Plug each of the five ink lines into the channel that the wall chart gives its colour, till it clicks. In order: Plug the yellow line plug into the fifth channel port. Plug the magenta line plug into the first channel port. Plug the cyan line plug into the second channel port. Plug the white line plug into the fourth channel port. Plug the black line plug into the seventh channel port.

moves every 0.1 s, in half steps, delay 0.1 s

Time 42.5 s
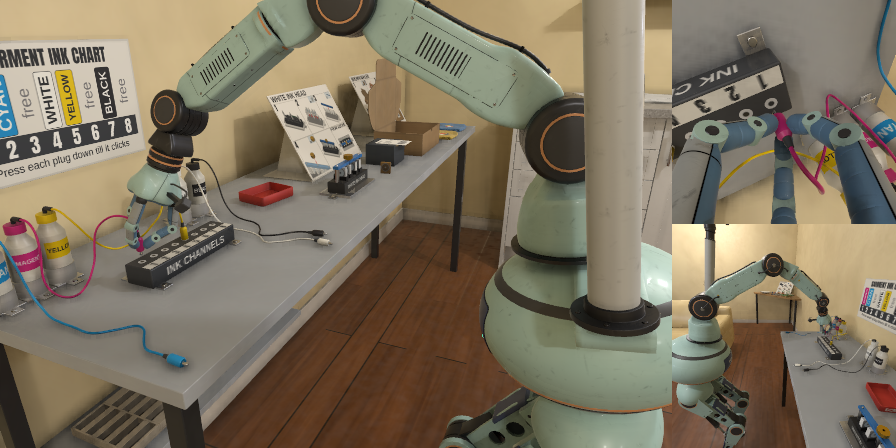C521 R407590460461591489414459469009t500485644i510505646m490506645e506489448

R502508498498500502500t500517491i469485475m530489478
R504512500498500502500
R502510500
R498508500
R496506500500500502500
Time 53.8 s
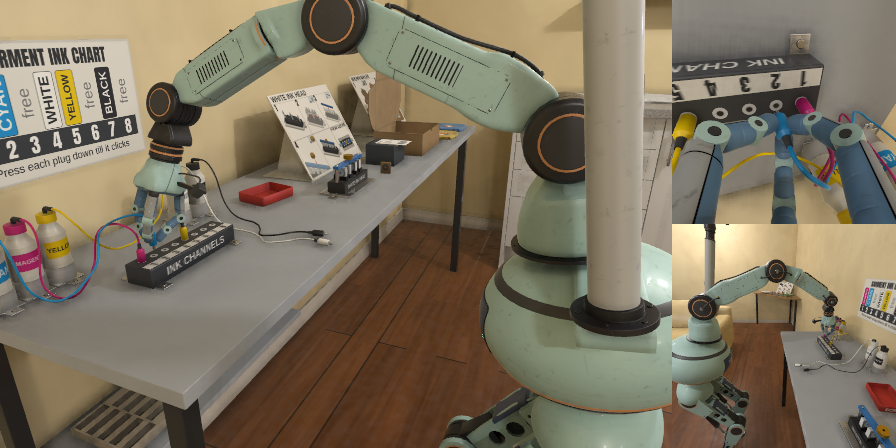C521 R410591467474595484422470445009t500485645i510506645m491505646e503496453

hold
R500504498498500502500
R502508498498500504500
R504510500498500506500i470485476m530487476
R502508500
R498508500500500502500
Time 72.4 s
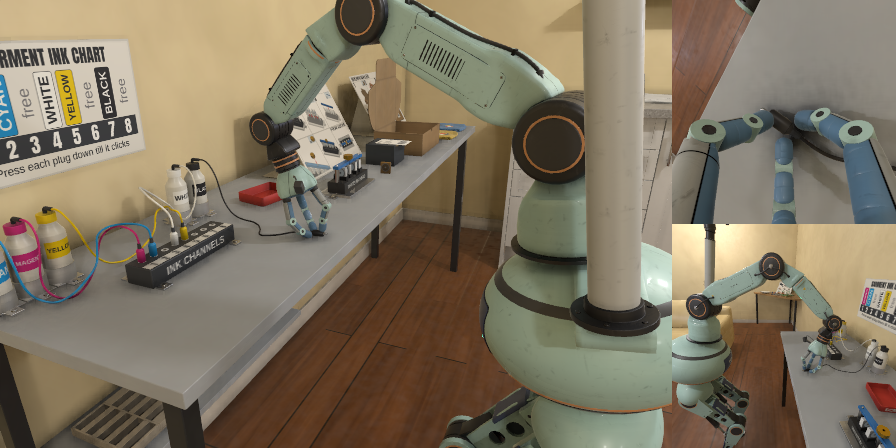C521 R487606512535593490411536528023t500481646i517510647m483510647e517492476

R510506497t500503501i496498500m504497500
Rt500499501
R504504498i496498500m504498500
Ri496497500m505498500
Ri496497500m503499500
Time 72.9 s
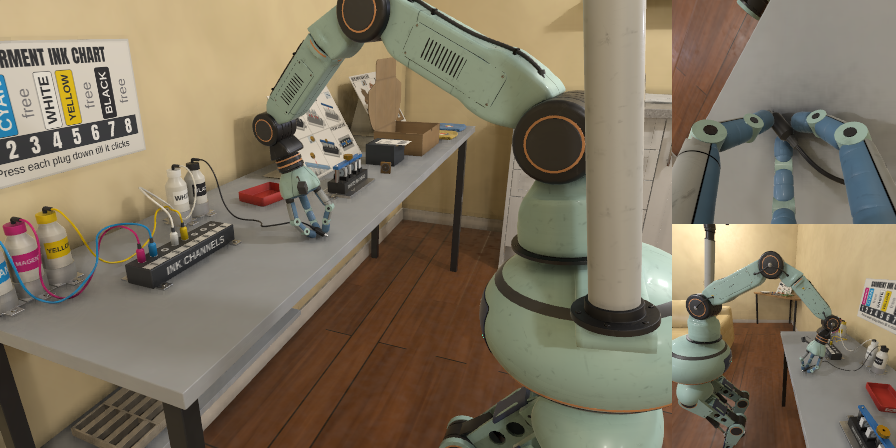C521 R488607512535593490411536528018t500480647i513508646m487507647e518491476

Rt500505498i495497497m506497497
R502502500t500508497i493496495m508496495
R502498500t500510497i491496495m510495495
R500494500t500510497i490495495m510494495
R500486500t500509497i489494495m511494494
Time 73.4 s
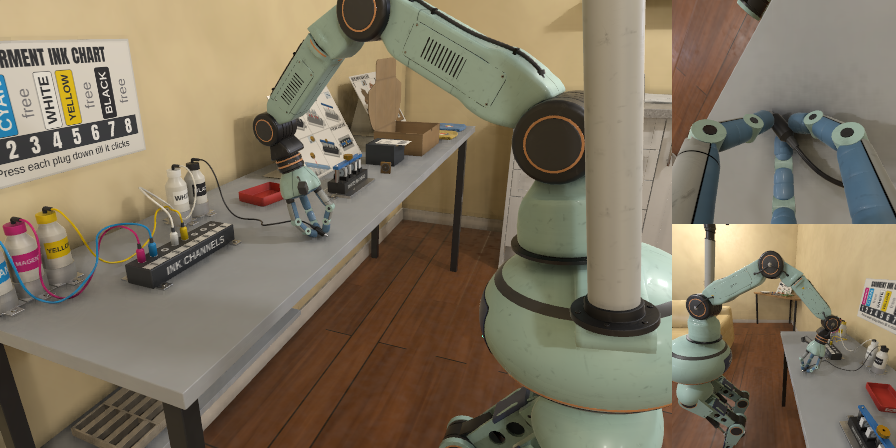C521 R488606512535593490411536528013t500483646i512506646m488506646e518491475

R500478500i488494494m513493493
R500474500t500508496i488494493m514492492
R500474500t500509496i487494492m515492491
R500484500t500510495i486493491m516492490
Ri485493491m517491490
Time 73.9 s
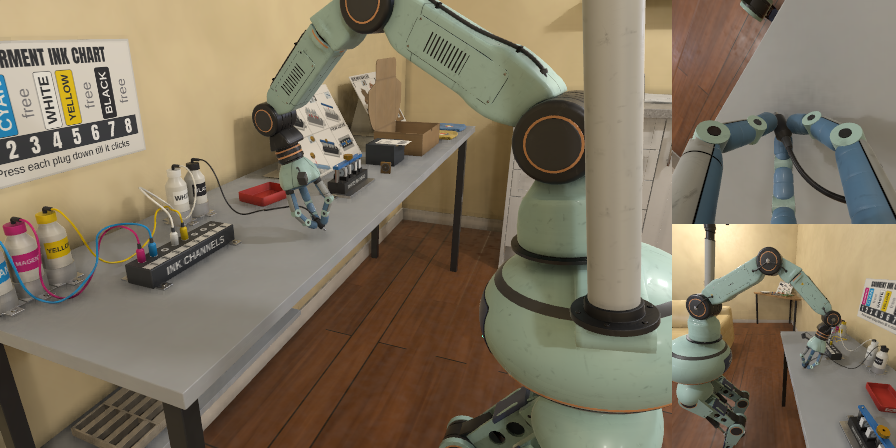C521 R488600512535593490411536528010t500484646i510505645m489506646e520487474

Rt500511494i484493491m518491489
Rt500512494i483492490m518490488
R498498500i482492489m519490487
R492490498498496504500t500513493i481491488m520489486
R484478497498492508500t500514492i480491487m521489485
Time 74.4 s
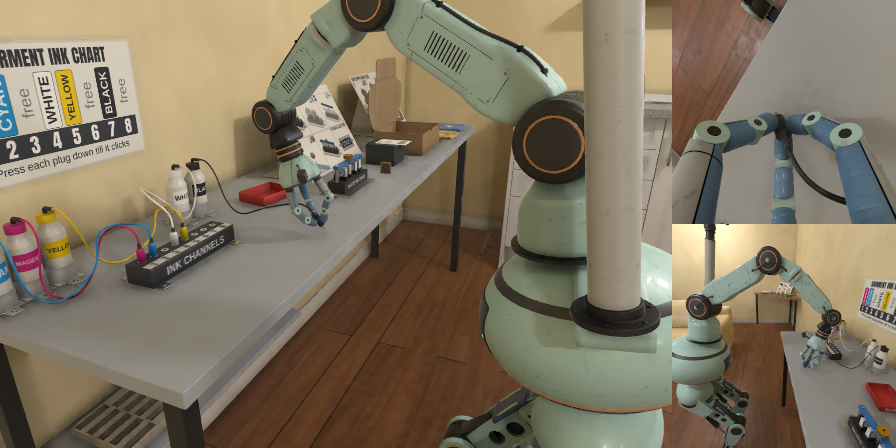C521 R488600512534593490411536527010t500485646i510506645m489506646e520487474

R465462492501486514500t500515492i479490486m522488485
R447452489501480520500t500515492i478490485m523488484
R433448486499478524500t500516492i477489485m524487483
R425454484500476526500t500517491i476489484m525487482
R421464485500476526500t500517490i476488483m525486481
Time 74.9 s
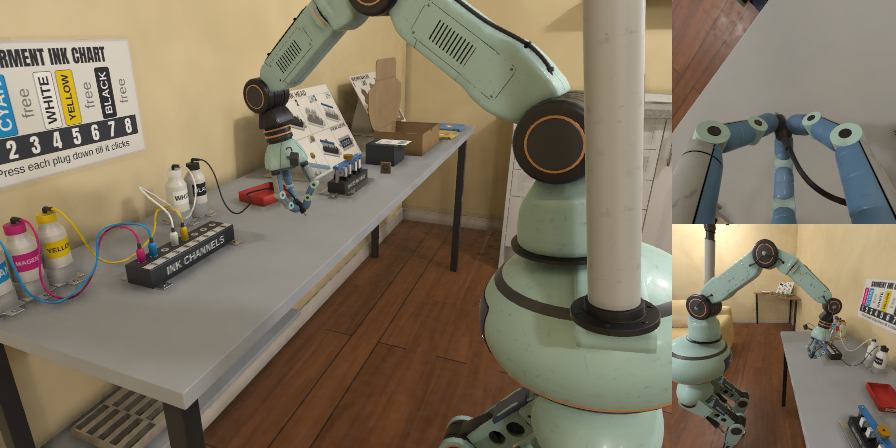C521 R474589509519598494403520512009t500485645i510506645m490506646e522480468

R415470483500476526500t500518490i475488482m526486480
R415478483500476526500t500519489i474488481m527485479
R415482483500476526500i473487480m528485478
R413490483500476526500t500520488i472487479m529484477
R413498485500476526500
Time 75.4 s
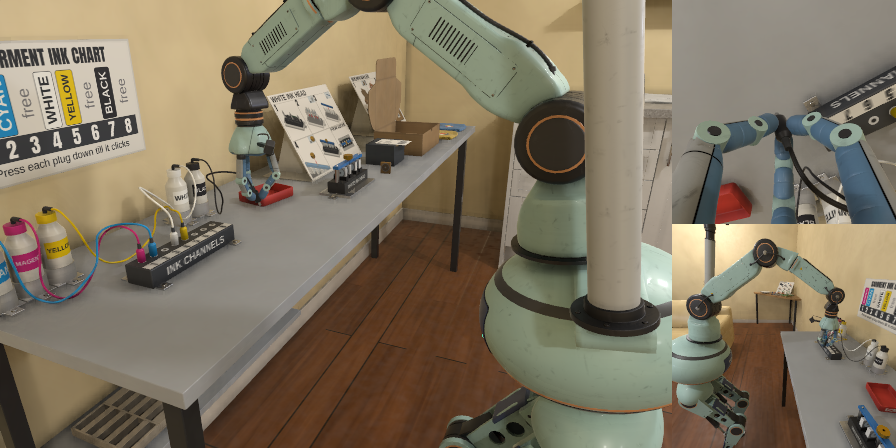C521 R450582505496600495401496488009t500485645i509506645m490506646e518482465

R415508485500476526500i472486478m530484476
R421516485500478526500
R435528488501484520500
R451536491501488514500
R472532494
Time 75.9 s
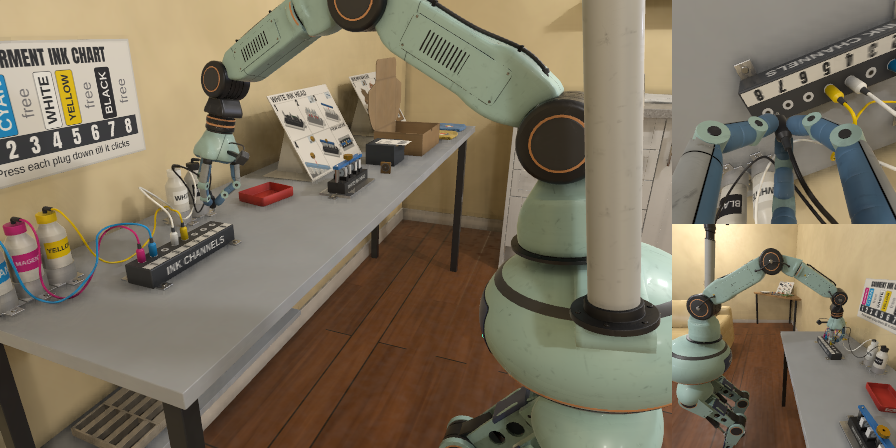C521 R429586501477597493408476470009t500486645i509506645m490506646e512491466

R486522499500498504500
R496512500
hold
hold
R502502498498500504500
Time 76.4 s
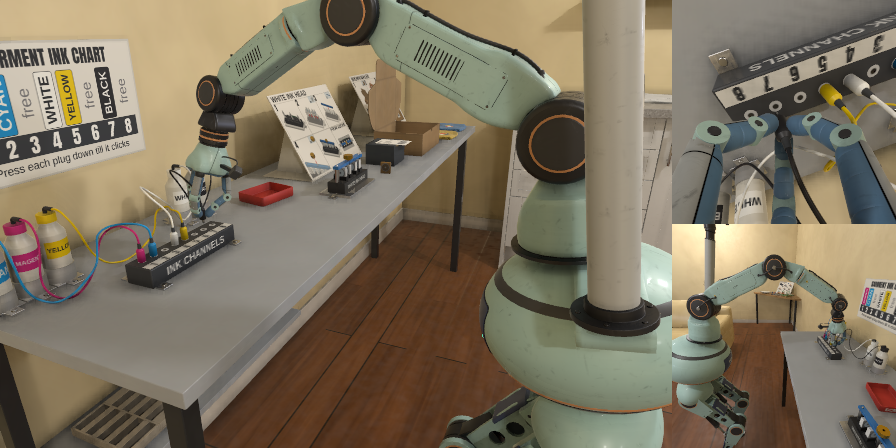C521 R426590500475597493409474468009t500486645i509506645m490506646e511493466

R504506498498500508500
R506510498498500508500i472487478
R504512498498500508500
R500510500
R498506500
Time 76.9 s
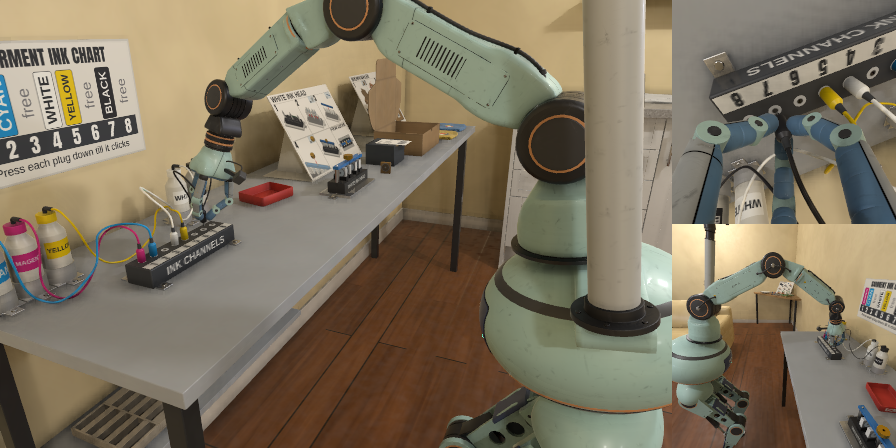C521 R427593500469595491411468468009t500486645i509506645m490506646e512491467

R498506500
R498508502
R498506502
R500504500
Rm531485475
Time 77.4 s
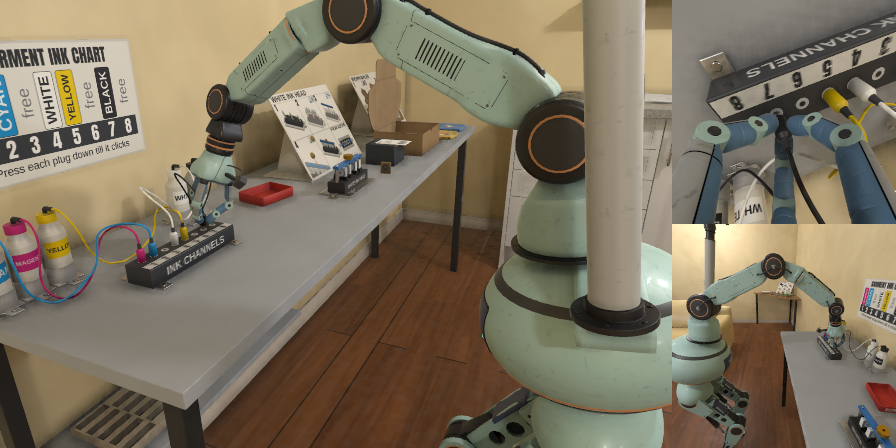C521 R426594500469595491411468468009t500486645i509506645m490506646e512492467

R500502498
hold
hold
R500506500t500519489i471488478
R500510500
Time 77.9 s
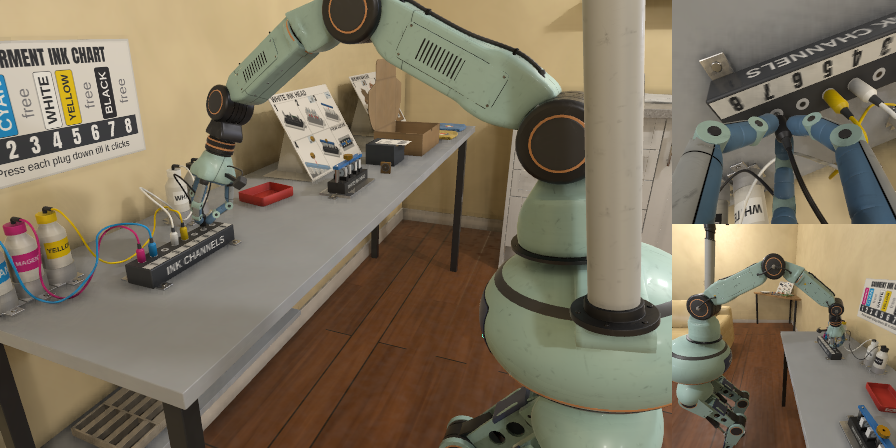C521 R426594500469595491411468468009t500486645i509506645m490506646e512492467

R500514500
R498516500
R498518500
R500520500
R500522498
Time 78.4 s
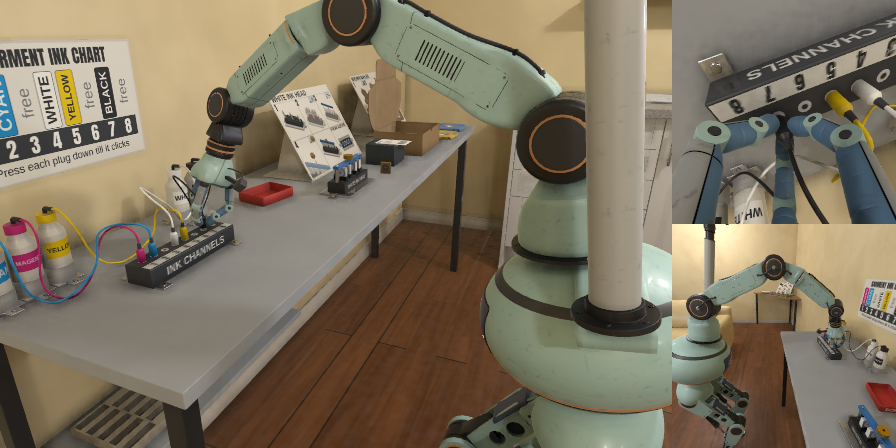C521 R426596500468594492411467468009t500487644i509507645m490507646e511493467

R498522498
R498510498
R500504498
R500500498
R500494498
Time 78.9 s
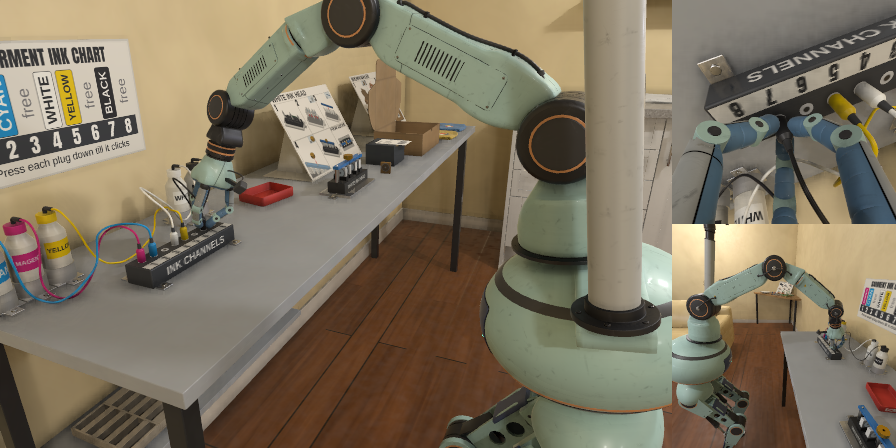C521 R426597500469595491411468468009t500487644i509507645m490507646e511493467

hold
hold
R500500500
hold
hold
Rt500518490
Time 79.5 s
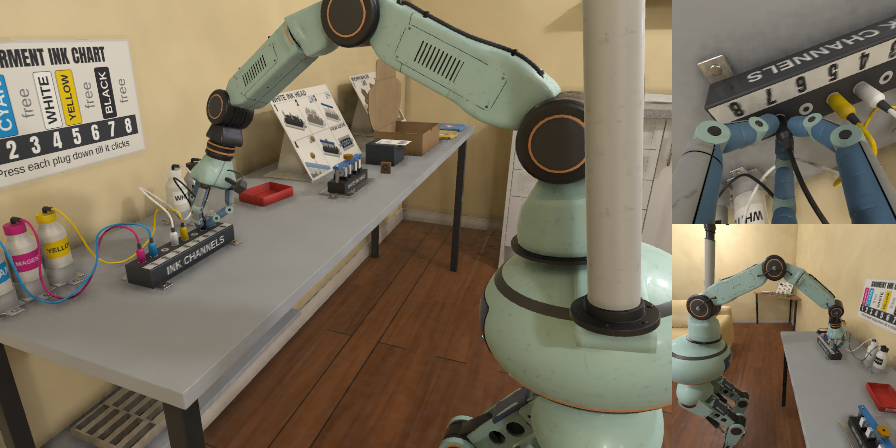C521 R426596500469595491411468468011t500485645i510507645m489507646e511493467

Rt500515492i475488482m527486479
Rt500507497i489495494m513494493
Rt500499500i501500500m499500500
Rt500498500i501501500m499501500
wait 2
R500498500
R502488500t500501499
R504472500t500499499i501501499m500500499
R508446502m500500499
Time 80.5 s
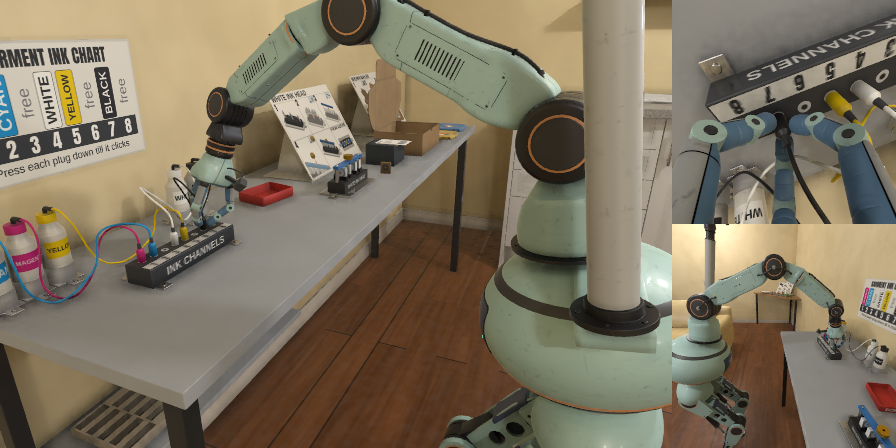C521 R426594500469595491411467468014t500484644i511508645m488508646e512491467

R514424501t500496501i505503500m495503500
R524420499496502508500t500483502i516508502m484509501
R536428494493506520500t500481502i519510502m480511501
R545440487492506527500i516508501
R553452479490506529500m492504500
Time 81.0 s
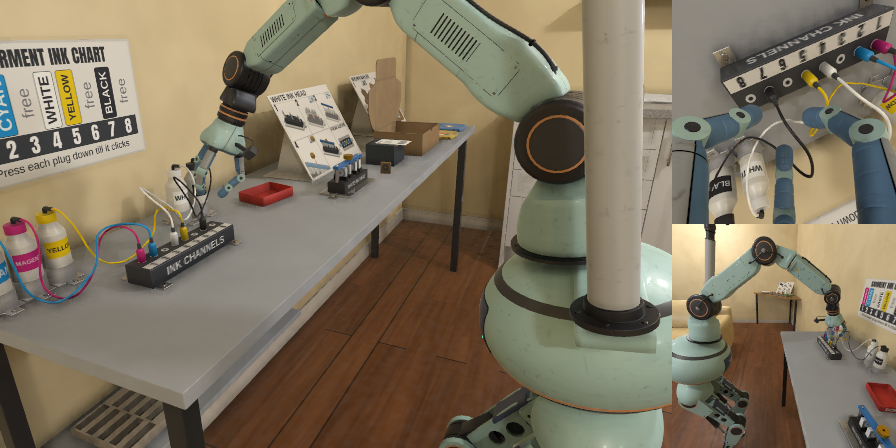C521 R434574499456589489415455473052t500465646i528517647m470517647e524474463

R557464475490506529500
R557474473490506529500t500499500
R558482469490506527500i501500500
R556486469491506525500
R548490471491504523500
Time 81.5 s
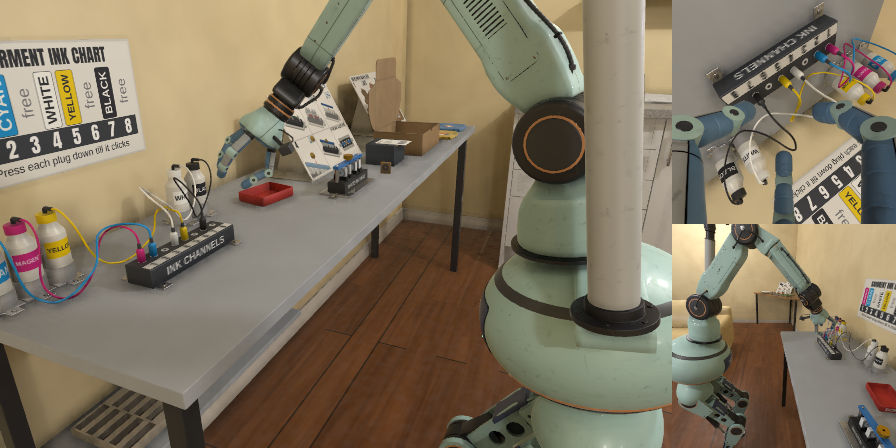C521 R449566490433573486429432483058t500463646i532519646m468518647e539460458

R539494478493504520500
R527496484495504514500
R518498491496502508500
R508498494498500504500
hold
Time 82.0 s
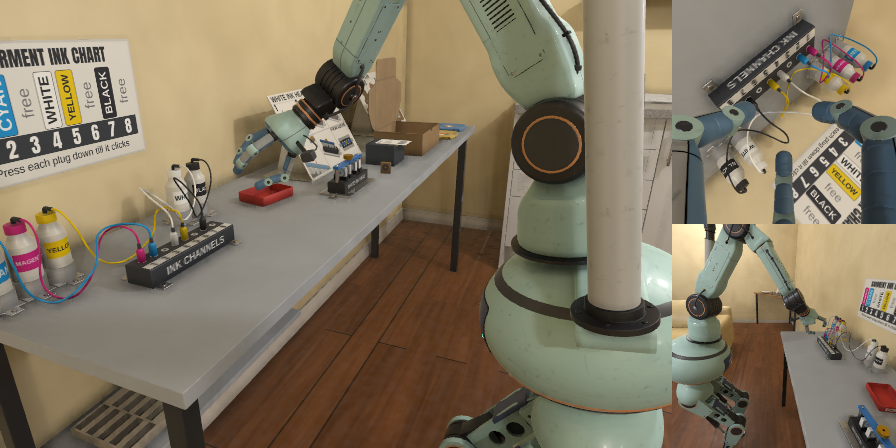C521 R456565486425564486437423488058t500463646i532519646m468518647e544458456

hold
hold
hold
hold
hold
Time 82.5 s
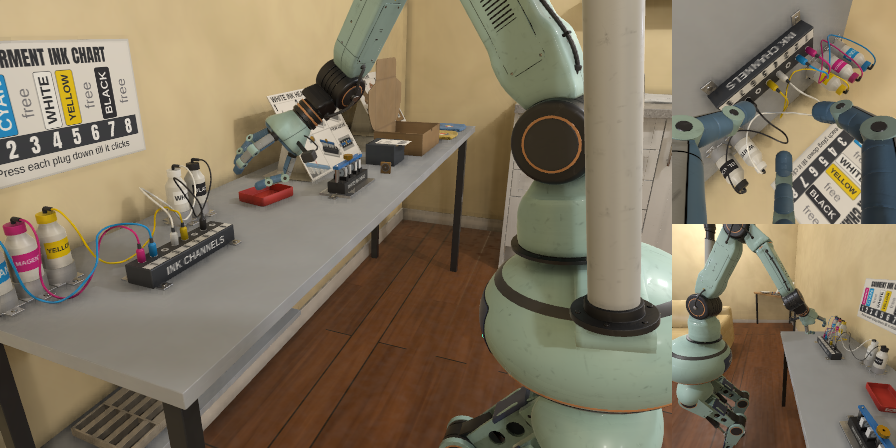C521 R455564486425564485437423488058t500463646i532519646m468518647e544458456

hold
hold
hold
hold
hold
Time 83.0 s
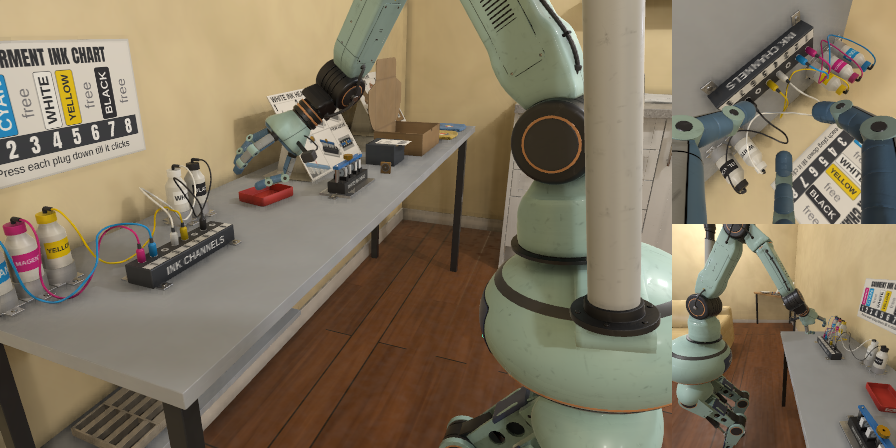C521 R455565486425564485437423488058t500463646i532519646m468518647e544458456

done
